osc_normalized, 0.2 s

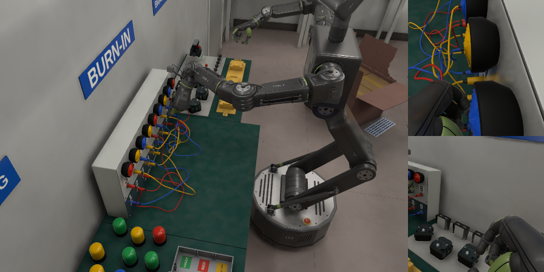R 440 -329 237, 13 55 -82, 92 24 31, 10, tips 18 29 106, 18 65 108, 7 43 74, -10 41 66, -21 39 59. L 685 188 136, 59 -21 -78, 19 -90 38, 0, tips 14 -36 106, 19 -56 107, 6 -45 63, -10 -43 56, -22 -41 51. Base. Camera 284 1298 1030, 15 -72 -67, -98 -21 1

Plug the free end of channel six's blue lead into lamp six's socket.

[0.000, 0.000, 0.000, 0.000, 0.000, 0.000, 0.79, 0.000, 0.000, 0.000, 0.000, 0.000, 0.000, 0.000, 0.000, 0.000, 0.000, 0.000, 0.000, 0.000, 0.000, 0.000, 0.022, -0.012, 0.008, 0.000, 0.000, 0.000, 1.00, 0.000, -0.006, -0.006, 0.003, 0.006, -0.006, 0.000, 0.000, 0.000, 0.000, 0.000, 0.000, 0.000, 0.000, 0.000, 0.000, 0.000, 0.000]
